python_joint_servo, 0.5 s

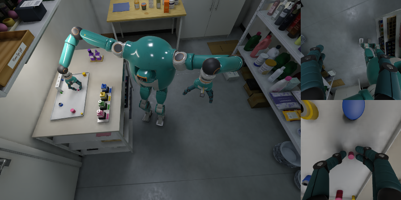R joints 70 114 -94 95 114 -53 -143, 308 -614 872, 5 3 -100, -65 76 -1, 22, tips 0 -20 146, 12 19 146, -12 19 146. L joints 89 107 -38 112 -57 115 -50, 308 388 1193, 0 -1 -100, 0 -100 1, 126, tips 0 75 145, 12 -74 147, -12 -74 147. Torso joints 466. Base. Camera 793 305 1874, -48 -21 -85, -32 95 -5
right.servo_j([1.225, 1.987, -1.639, 1.656, 1.989, -0.928, -2.493])
right.gripper.move(0.022)
right.move_thumb(0.000, -0.020, 0.146)
right.move_index(0.012, 0.019, 0.146)
right.move_middle(-0.012, 0.019, 0.146)
left.servo_j([1.551, 1.860, -0.663, 1.958, -0.999, 2.015, -0.870])
left.gripper.move(0.126)
left.move_thumb(0.000, 0.075, 0.145)
left.move_index(0.012, -0.074, 0.147)
left.move_middle(-0.012, -0.074, 0.147)
torso.move(0.466)
base.move(0.000, 0.000, 0.000)

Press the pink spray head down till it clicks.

right.servo_j([1.237, 1.930, -1.613, 1.593, 1.983, -1.036, -2.475])
right.gripper.move(0.015)
right.move_thumb(0.000, -0.017, 0.145)
right.move_index(0.012, 0.017, 0.146)
right.move_middle(-0.012, 0.017, 0.146)
left.servo_j([1.551, 1.861, -0.663, 1.959, -0.998, 2.014, -0.871])
